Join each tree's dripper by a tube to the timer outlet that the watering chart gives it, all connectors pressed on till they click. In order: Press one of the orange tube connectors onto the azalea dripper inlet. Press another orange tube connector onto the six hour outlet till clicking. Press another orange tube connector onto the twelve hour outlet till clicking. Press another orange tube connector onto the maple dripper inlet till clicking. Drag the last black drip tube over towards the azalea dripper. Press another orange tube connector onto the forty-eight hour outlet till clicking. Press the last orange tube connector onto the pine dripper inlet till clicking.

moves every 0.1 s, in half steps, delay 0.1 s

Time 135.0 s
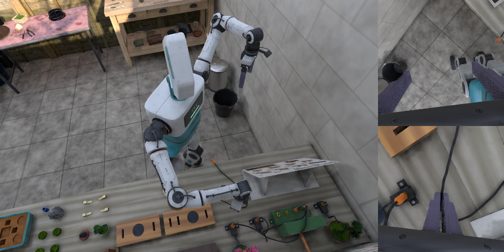C556 R546802319497600494543507590005e475724310 L568710471500600500452500412128e534661535

R495548482495500503500
R494556478493500502500
R495550480493500502500
R498536485495500503521
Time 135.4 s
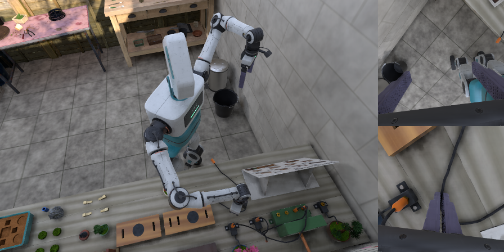C556 R545813315495599489543512589005e476728311 L568710471500600500452500412128e534661535

R500518492
hold
hold
hold
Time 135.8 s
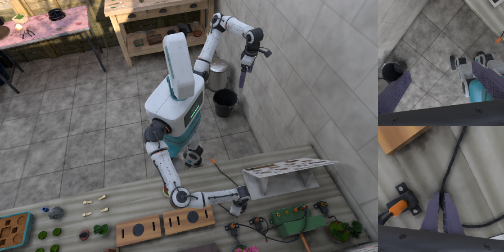C556 R544816313494599488543514589020e477730312 L568710471500600500452500412128e534661535

hold
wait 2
R500498500
R499480502500500500503
R498462501500502500500
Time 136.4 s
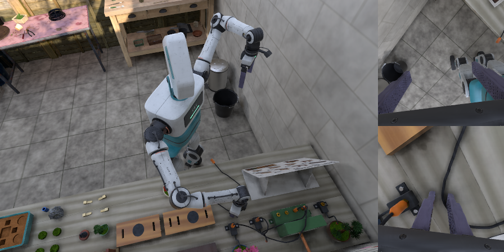C556 R544816313494599488543514589026e477730312 L568710471500600500452500412128e534661535

R495456503500512500500e496476493
R494460507501522502504
R492468508503532505500
R492476506503542505500
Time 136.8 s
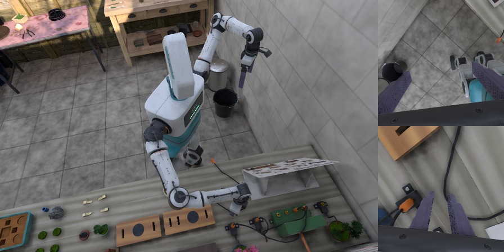C556 R543808314492599489551514585030e476726311 L568710471500600500452500412128e534661535

R490480508502550507500
R489480509500554508500
R489478511499556510500
R487478511497556512500
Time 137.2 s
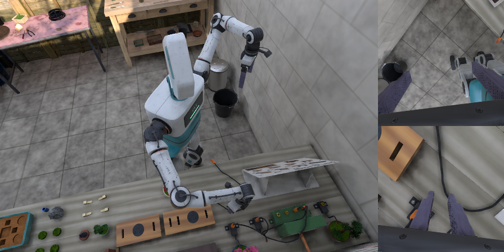C556 R541803316485599494577516562030e478725312 L568710471500600500452500412128e534661535

R486480513497554512500e513492506
R486482513495554511503e511492505
R484482512494554513500e511494505
R481484516494554515500e511498505
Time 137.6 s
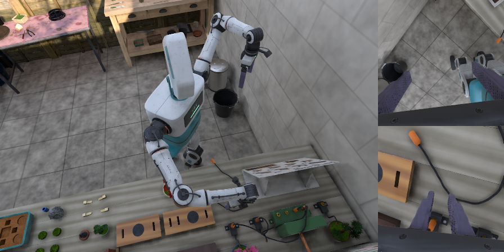C556 R538798319475597500594524525030e481724313 L568710471500600500452500412128e534661535

R481486516492554514500e507500504
R483488518489554516504e511498505
R481490518489554518500
R481492518489552518500
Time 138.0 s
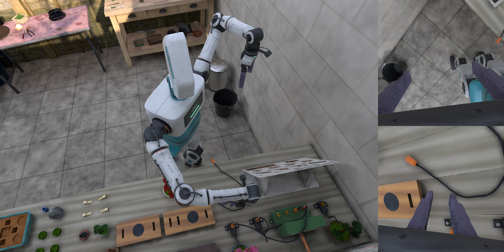C556 R534795322466594506592534484034e483723314 L568710471500600500452500412128e534661535

R481492518487552517500e503496503
R478496519486552519500e510484503
R480498519485550519500e512486503
R480500519484550521500e507492504
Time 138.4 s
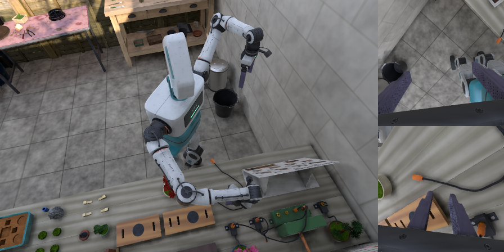C556 R530793326457590512573542446034e484722314 L568710471500600500452500412128e534661535

R479502517483550522500e511492505
R479506515482550522500
R483508516480548521500
R483510516479546523500
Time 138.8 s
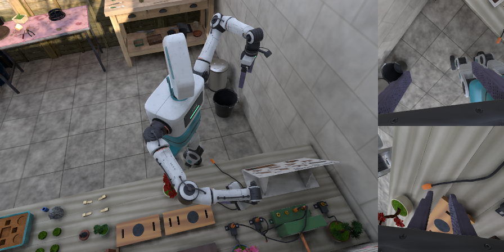C556 R525794330450584518540542418034e486721315 L568710471500600500452500412128e534661535

R483514516479546525500e520500512
R484516514479546525500e520498512
R489514511477544525500
R489518509476544527500
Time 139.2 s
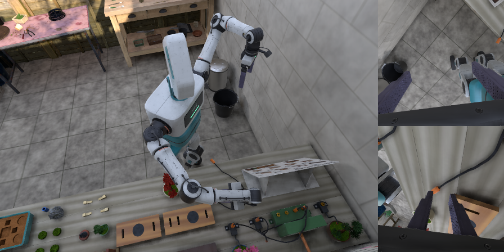C556 R522797333442578524502530405034e489722318 L568710471500600500452500412128e534661535

R492518508476540527500
R492518506479536525500
R495522505480530519500
R497522503483522516500
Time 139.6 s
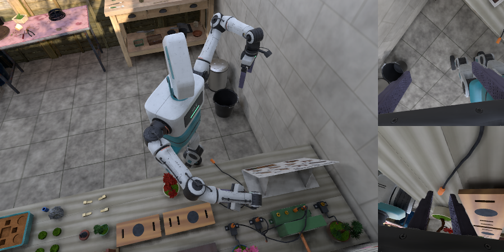C556 R520801335436571530468510406034e493726321 L568710471500600500452500412128e534661535

R498514501491512510500
hold
hold
R479504507500500500500
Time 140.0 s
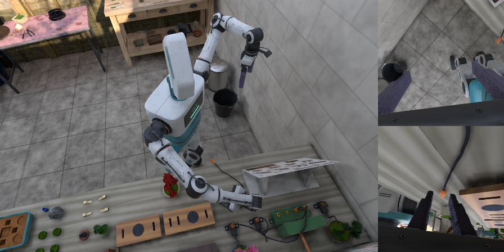C556 R519804335434568531457500410034e495729324 L568710471500600500452500412128e534661535

R458512516501502502500
R445520520503502505500e460502470
R440524521505502505500e461504475
R447528521503502505500
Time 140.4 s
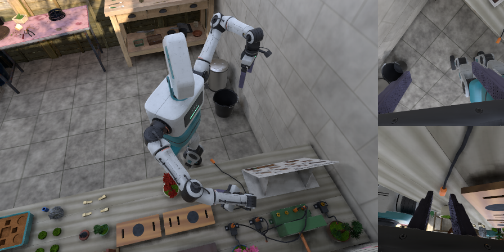C556 R512806338433566532457500410034e489729319 L568710471500600500452500412128e534661535

R456532517
R470532510501500502500
R482526505502500501466
R493514502
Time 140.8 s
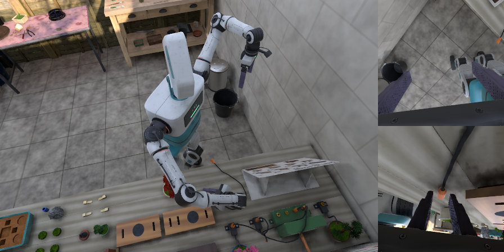C556 R502813341431564533456500410034e483732316 L568710471500600500452500412128e534661535

R498504499
R500500500
hold
hold
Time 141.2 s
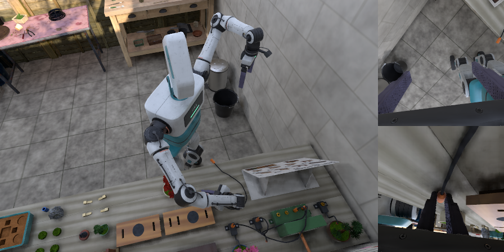C556 R501815342431564534456500410017e482733316 L568710471500600500452500412128e534661535

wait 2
R500498500
R500486500
R502470499499500498500
R507454496498500493500
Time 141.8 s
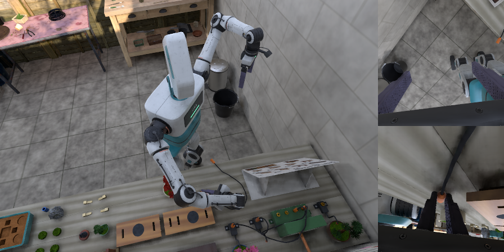C556 R501813342431565534456500410017e482732316 L568710471500600500452500412128e534661535

R512442493497500487500
R522436481494500476500
R535432470491498464500e452440470
R552434462488498459500e459436476
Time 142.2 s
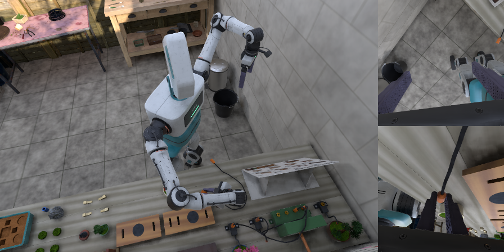C556 R505800339442575530457503410017e476724310 L568710471500600500452500412128e534661535

R567438454487498457500e461448483 Le497506497
R578448449485498455500e468464487
R589456448484496454500
R596470452484496454500
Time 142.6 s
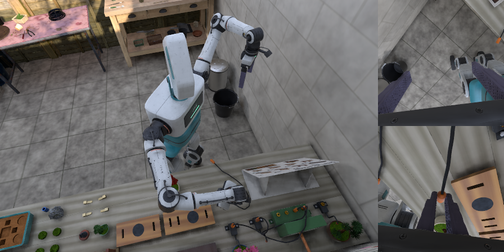C556 R520787329470593521460508409017e467713306 L568709471500600500452500412128e534661535

R603480456484496454500
R608488461482496453500
R611494466482498453500e504496501
R613502473482498453500e506500502
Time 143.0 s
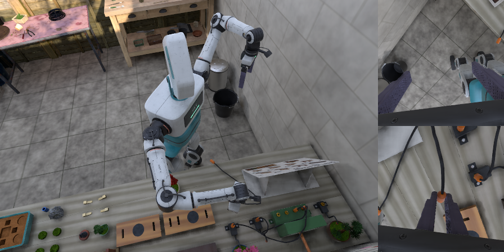C556 R543783320503600509466509406017e466710306 L568710471500600500452500412128e534661535

R614506477480496453500
R615510482478496452500
R614512486477498454500
R607514488479498457500
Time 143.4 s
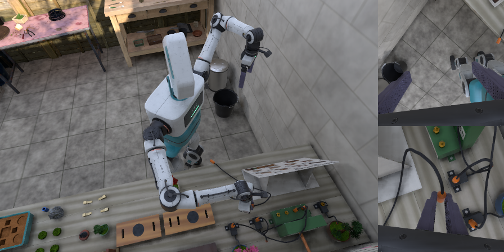C556 R568784315536593495471506404017e469712307 L568710471500600500452500412128e534661535

R599518486482498460500e524528511
R593528486486498467500e535530516
R589536485488498476500e549532524
R576542486
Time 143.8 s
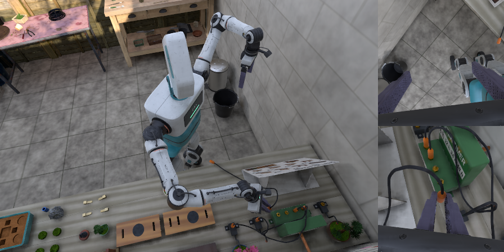C556 R589789312559579485474501403017e476718310 L568710471500600500452500412128e534660536

R564538486
R549532488
R536524491
R519516497
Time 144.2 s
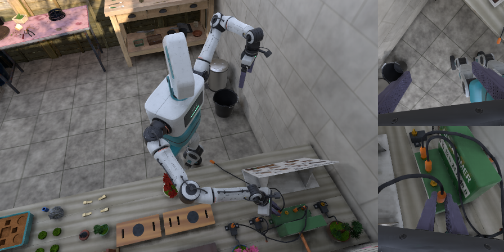C556 R603795309562577484474500403017e487724317 L568710471500600500452500412128e534661535

hold
hold
hold
hold
hold
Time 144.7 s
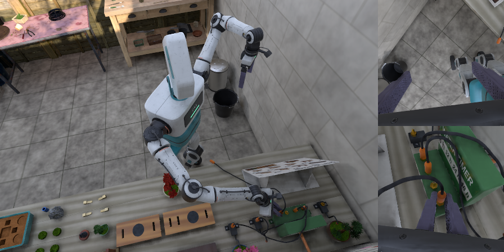C556 R604797309562577484474500403017e490725319 L568710471500600500452500412128e534661535

R498502499
hold
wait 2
R502506499
R502512499
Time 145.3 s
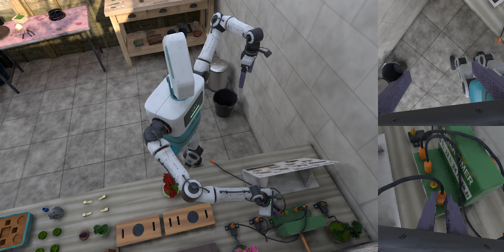C556 R604797309562577484474500403017e490725319 L568710471500600500452500412128e534661535

R502516499
R501516498
R500514500
R500514500
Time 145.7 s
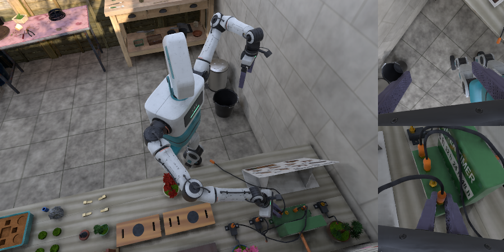C556 R604800309562577484474500403017e490727320 L568710471500600500452500412128e534661535

R502522499
R502528499499500502500
R504528499
R505532497501500504500
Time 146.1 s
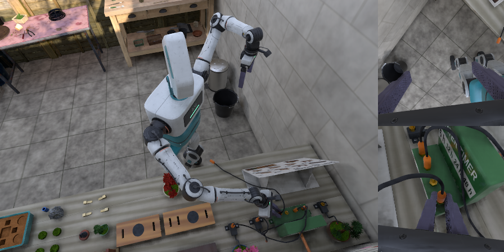C556 R604802309562577484474500403017e491729320 L567709471500600500452500412128e534661535

hold
hold
R502516499499500502500
R501510498500500500500
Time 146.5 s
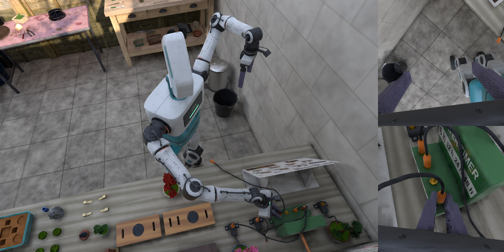C556 R604803309562577484474500403017e492729321 L567709471500600500452500412128e534661535

R500504500
R500500500500500500500
hold
hold
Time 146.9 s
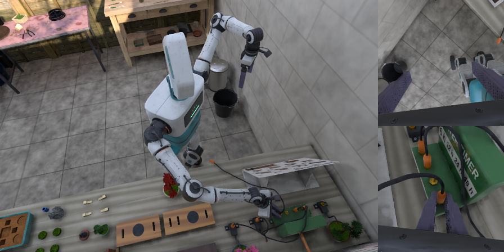C556 R604803309562577484474500403017e491729320 L568710471500600500452500412128e534661535

hold
hold
hold
R500500500500500500517
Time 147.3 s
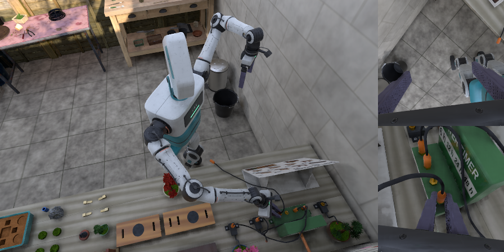C556 R604803309562577484474500403017e490729320 L568710471500600500452500412128e534661535

hold
hold
hold
hold
hold
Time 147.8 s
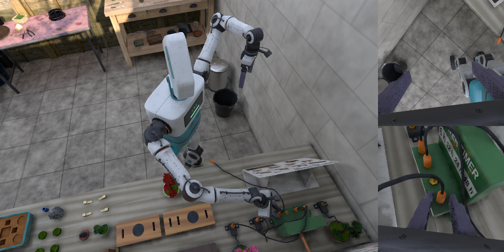C556 R604803309562576484474500403034e490729320 L568710471500600500452500412128e534661535

R498496499
R489480503e489480487
R476462506
R462446510
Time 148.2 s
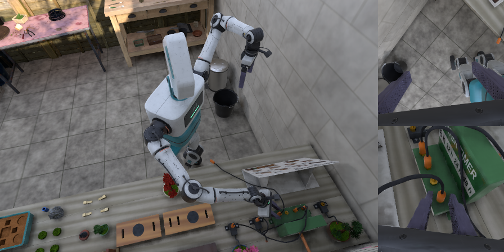C556 R603800309562576483474500403034e489727319 L568710471500600500452500412128e534661535

R453436514
R440432515
R429436518
R419448521509502507500e431466471
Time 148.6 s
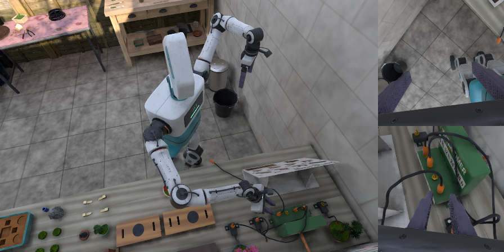C556 R591786312563576483474500403034e478720311 L568710471500600500452500412128e534661535

R412462526517504513500e438466477 Le502500501
R408476533524508519500e449470482
R406492541530510527500
R406500549535512530500
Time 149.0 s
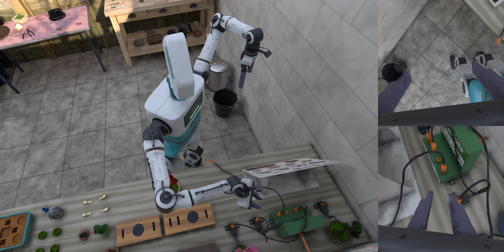C556 R572779318554584491469509405034e465713305 L568710471500600500452500412128e534661535

R404508557537512533500
R409516568534512536500
R417524577533514538500e502498499
R427530586531516538500e514500502
